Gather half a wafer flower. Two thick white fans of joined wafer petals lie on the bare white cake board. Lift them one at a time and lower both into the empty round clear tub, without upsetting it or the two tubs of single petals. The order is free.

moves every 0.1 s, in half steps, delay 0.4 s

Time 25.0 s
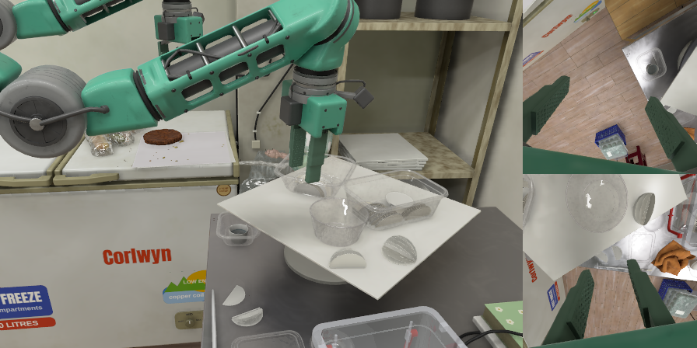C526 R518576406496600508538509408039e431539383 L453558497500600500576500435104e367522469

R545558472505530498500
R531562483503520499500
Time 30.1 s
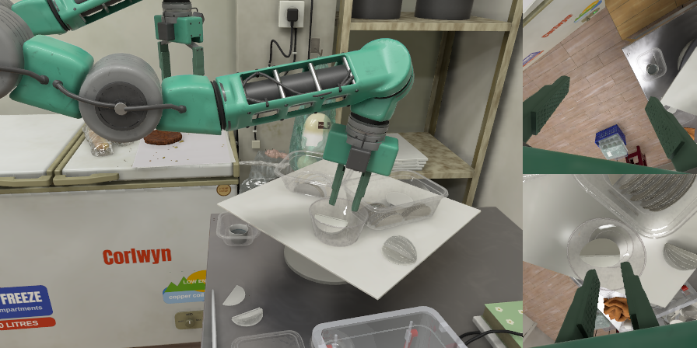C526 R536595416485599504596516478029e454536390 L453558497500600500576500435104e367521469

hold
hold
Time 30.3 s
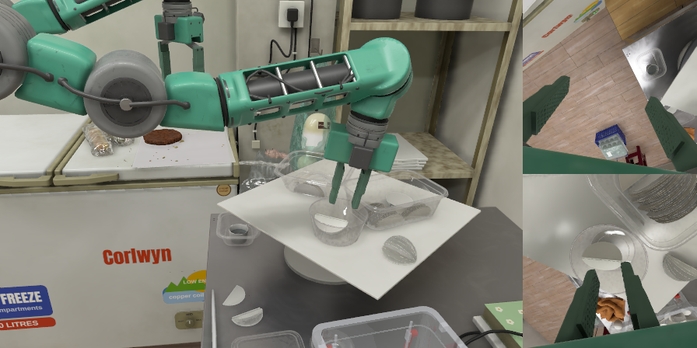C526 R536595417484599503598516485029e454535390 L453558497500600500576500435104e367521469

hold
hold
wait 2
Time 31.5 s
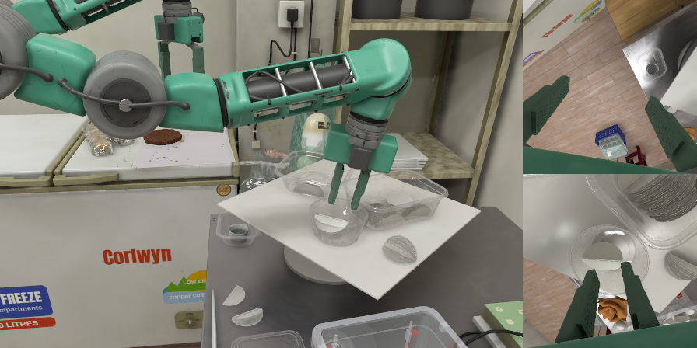C526 R536595417485599503597516480030e454536390 L453558497500600500576500435104e367521469

R497506501498564499500
R497506501499564497500
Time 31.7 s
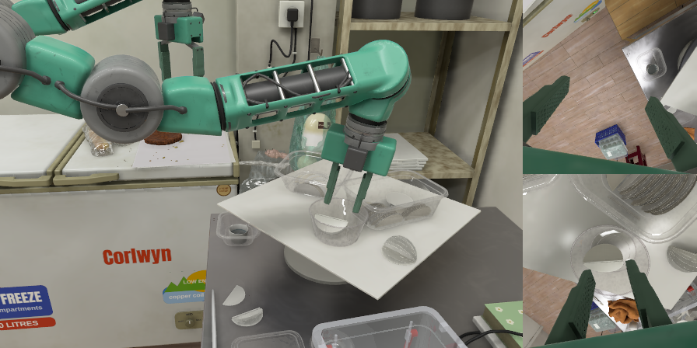C526 R535595417486599506592515464045e453538389 L453558497500600500576500435104e367521469

R497506501498562499500
R500504500498562499500
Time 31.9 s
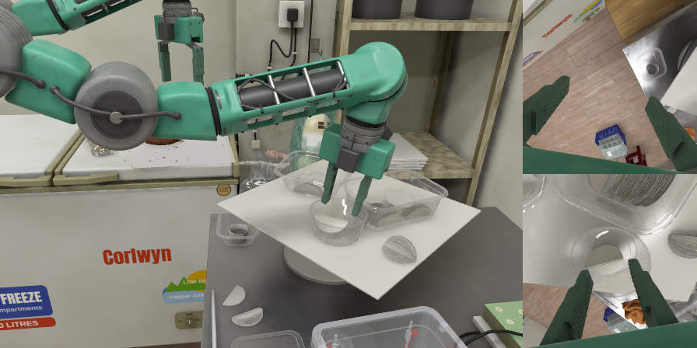C526 R535596417488599508583515445047e451540389 L453558497500600500576500435104e367521469

R498508499498562499500
R497512501500556500500
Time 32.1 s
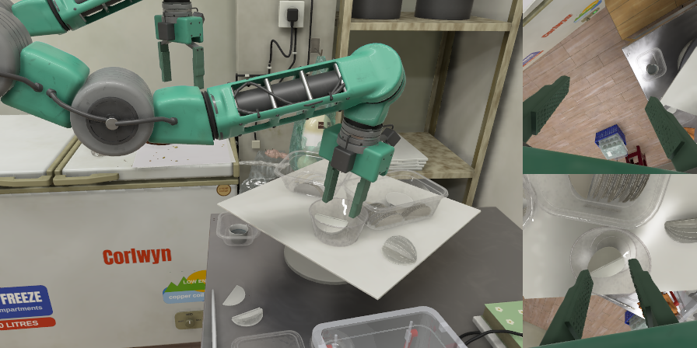C526 R535596417490599510568514428047e450541388 L453558497500600500576500435104e367521469

R497516501500548500500
R499522502500530500500
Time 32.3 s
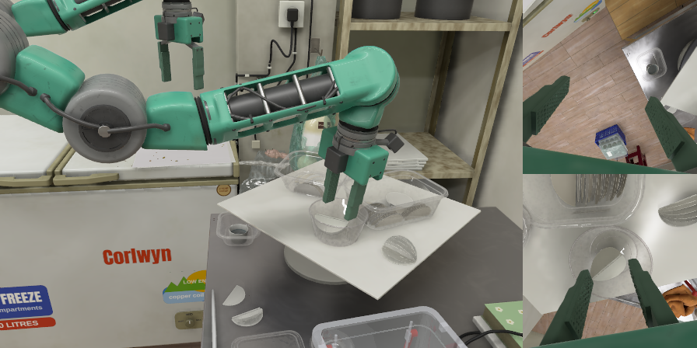C526 R535597417493599511551513415047e448543387 L453558497500600500576500435104e367521469

R499524502
R499516502
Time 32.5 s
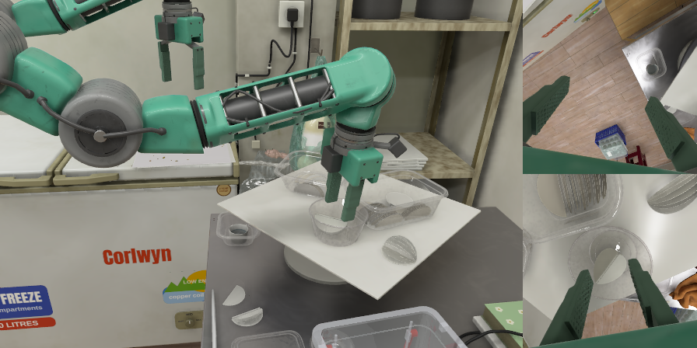C526 R535598417496599512532513406047e446545387 L453558497500600500576500435104e367521469

hold
R500502500
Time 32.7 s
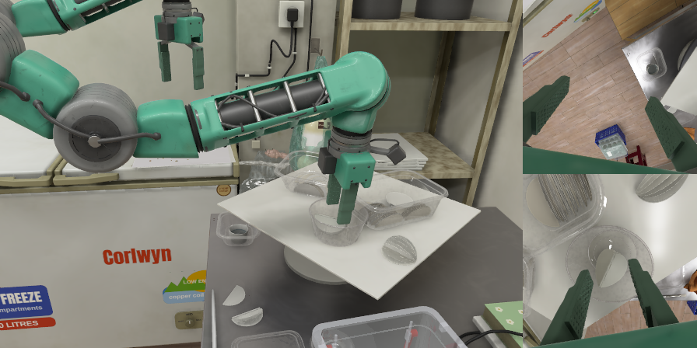C526 R534599417498599513515513402047e444546387 L453558497500600500576500435104e367521469

hold
hold
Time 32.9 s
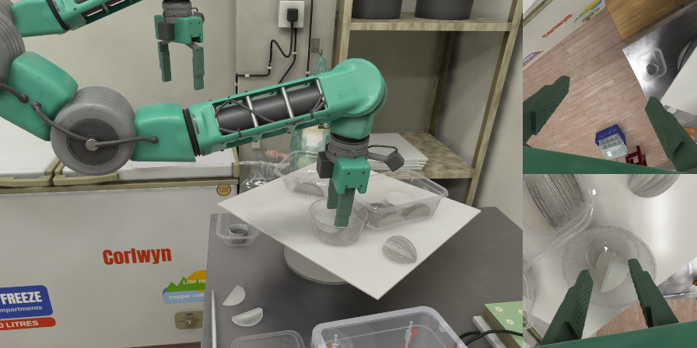C526 R534602417498599512510512401047e444547387 L453558497500600500576500435104e367521469

R501506498496496498500
R501512498495494498500
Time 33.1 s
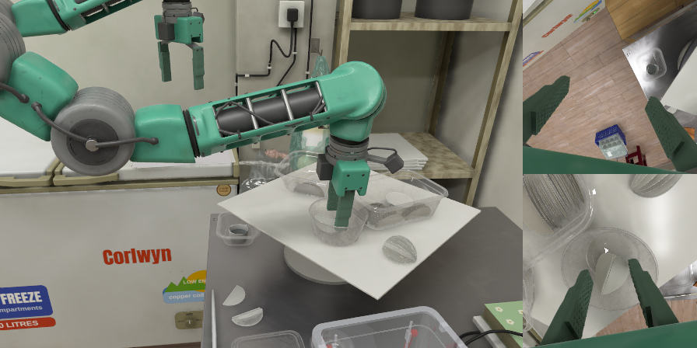C526 R534602418499599512510513401047e444547387 L453558497500600500576500435104e367521469

R500514500496494498500
R500514500
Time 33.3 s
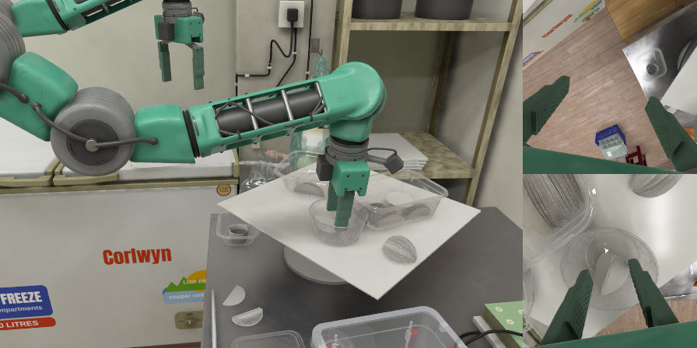C526 R534603418499599512510513401047e444547387 L453558497500600500576500435104e367521469

R502512501
R501510503
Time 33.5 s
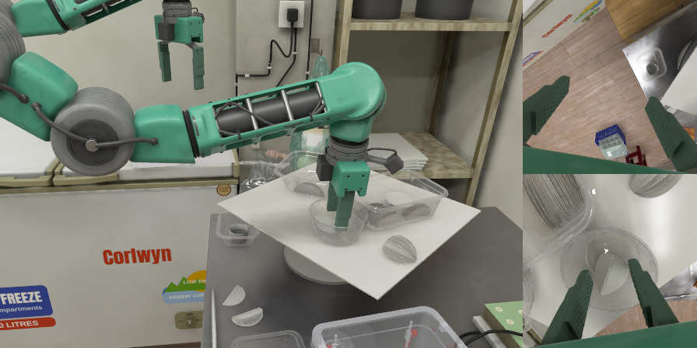C526 R534603417499599512511512401047e444548387 L453558497500600500576500435104e367521469

R503506503505500502500
R505502504510500502497
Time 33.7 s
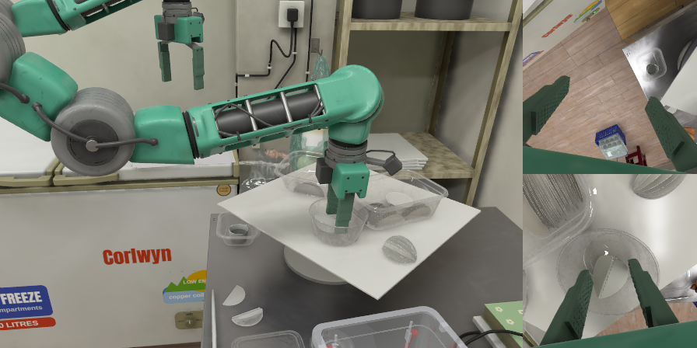C526 R534605417499599510513510401047e444548387 L453558497500600500576500435104e367521469

R509500504513500501500
R509498504513498501494
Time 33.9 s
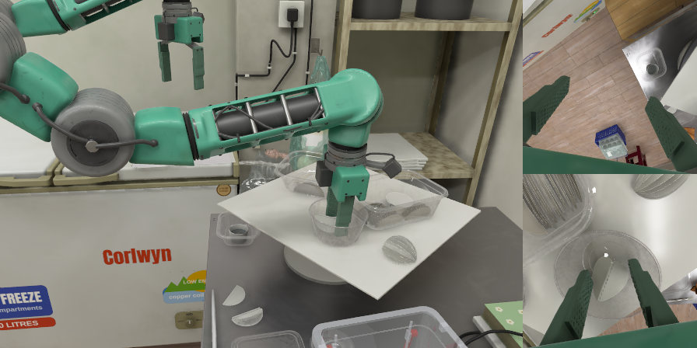C526 R534606417499599510513510401047e444548387 L453558497500600500576500435104e367521469

R508500506513498501500
R508498506513498501500
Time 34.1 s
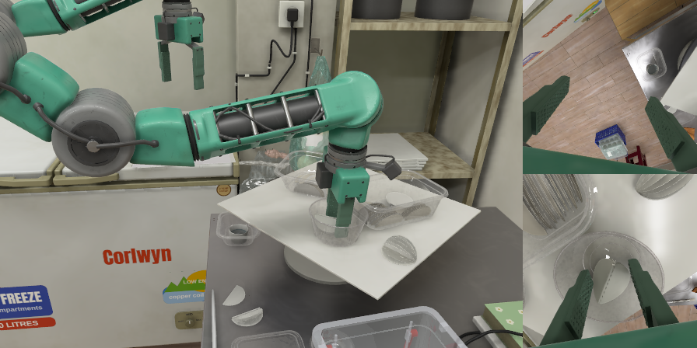C526 R535607418499599511514511402047e444548387 L453558497500600500576500435104e367521469

R506500505513500501493
R506500505512500503500
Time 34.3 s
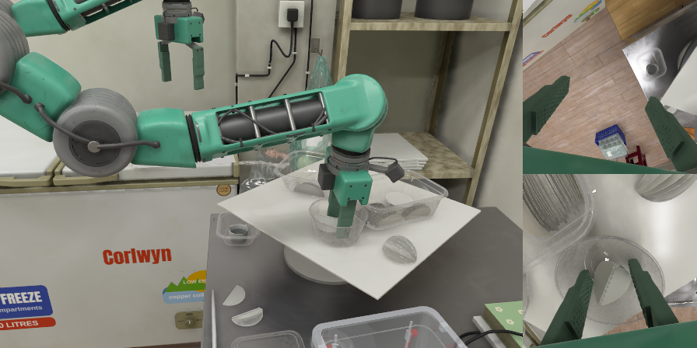C526 R535607418498599515513516402047e445548386 L453558497500600500576500435104e367521469

hold
hold
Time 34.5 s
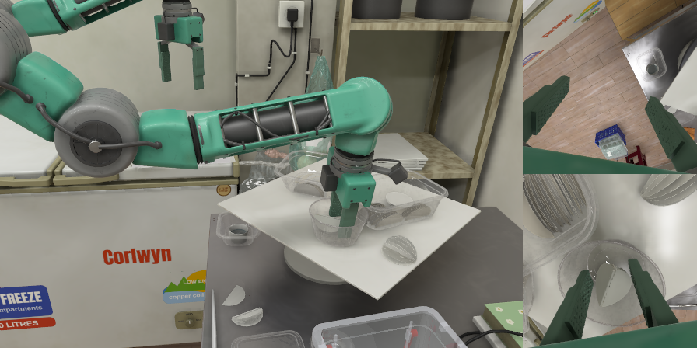C526 R536606419497598520514520403045e446548386 L453558497500600500576500435104e367521469

R500498500501500498500
hold
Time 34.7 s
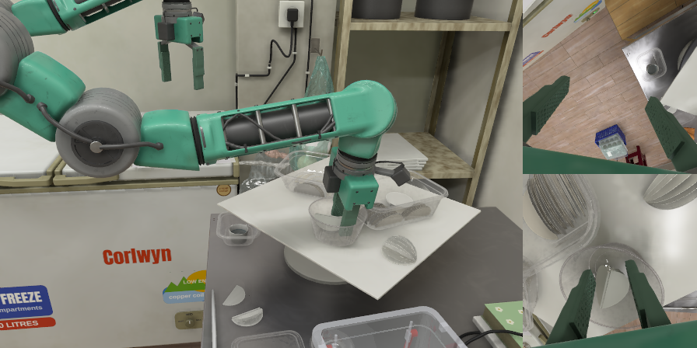C526 R537606419497597524514524404038e446547386 L453558497500600500576500435104e367521469

hold
hold
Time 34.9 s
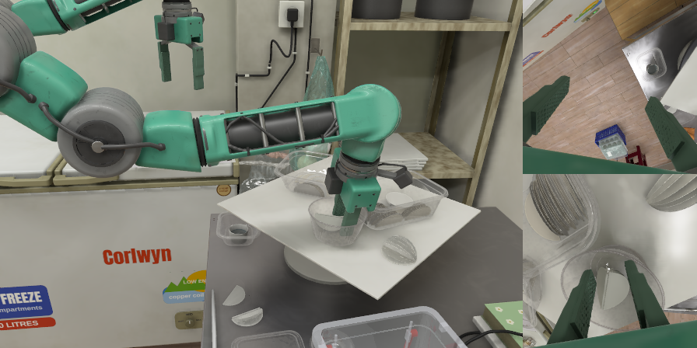C526 R537607420496596527514527405038e447547385 L453558497500600500576500435104e367521469

hold
hold
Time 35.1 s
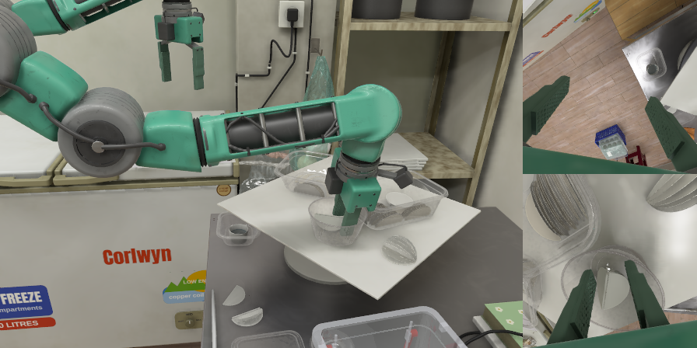C526 R537606420496596527514527405038e447547385 L453558497500600500576500435104e367521469

hold
hold
R500500500497498501500
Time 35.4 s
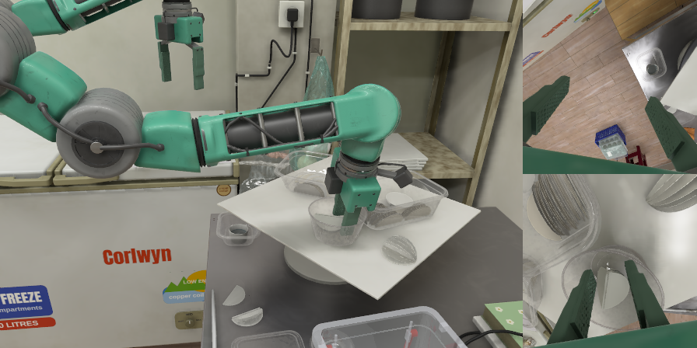C526 R537606420497596527514527405038e447547385 L453558497500600500576500435104e367521469

R501502498489492500500
R499504497484486497506
R498502499486490498500
R498502499
hold
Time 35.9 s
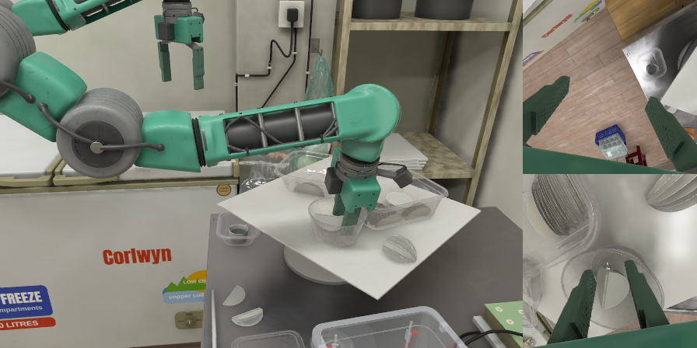C526 R537606420496596527515527405038e447547385 L453558497500600500576500435104e367521469

R500500500500502500500
R495500498500512500500
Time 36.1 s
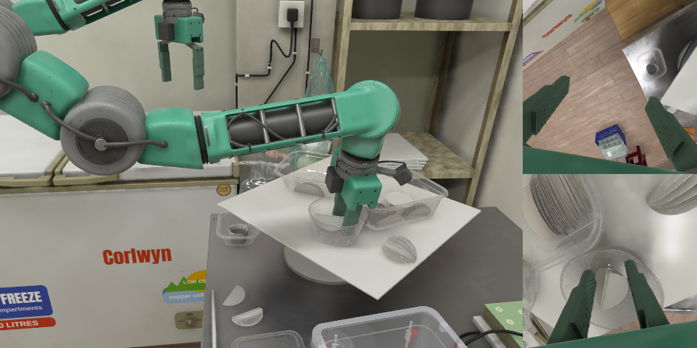C526 R538607419496598521519521404038e448547386 L453558497500600500576500435104e367521469

R491502496500524500500
R489502495502532501500
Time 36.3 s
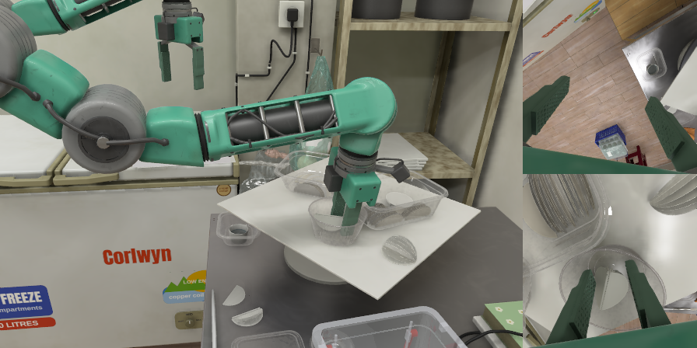C526 R537607419496598518521518404043e448546387 L453558497500600500576500435104e367521469

R490502498504536500500
R494504499500540500500
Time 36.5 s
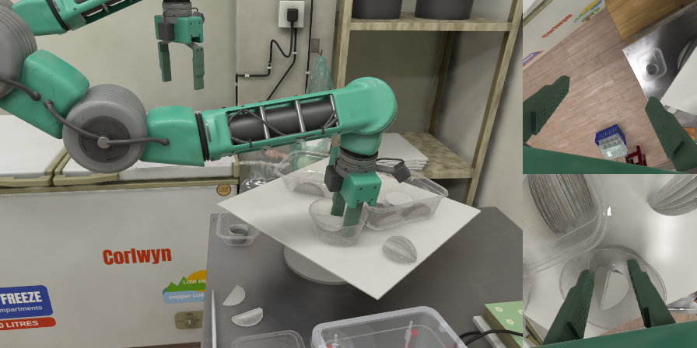C526 R537607419496598518520518404044e448546387 L453558497500600500576500435104e367521469

R494506499496538500500
R496506500496524500500
